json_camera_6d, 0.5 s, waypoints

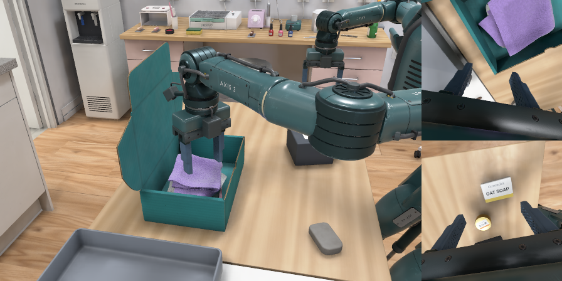R 366 -182 1262, 2 87 50, 99 4 -12, 97. L -16 44 798, 2 87 49, 81 -30 50, 66. Base. Camera 1411, -3 -87 -50
{"right": {"position": [0.366, -0.182, 1.262], "rotation": [0.126, -0.499, 0.858, 0.992, 0.043, -0.121], "gripper": 0.097}, "left": {"position": [-0.016, 0.044, 0.798], "rotation": [-0.582, -0.390, 0.713, 0.813, -0.301, 0.499], "gripper": 0.066}, "base": [0.000, 0.000, 0.000]}

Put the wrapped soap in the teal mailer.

{"right": {"position": [0.366, -0.182, 1.262], "rotation": [0.126, -0.499, 0.857, 0.992, 0.044, -0.121], "gripper": 0.097}, "left": {"position": [-0.003, 0.065, 0.779], "rotation": [-0.169, -0.483, 0.859, 0.985, -0.103, 0.136], "gripper": 0.069}, "base": [0.000, 0.000, 0.000]}
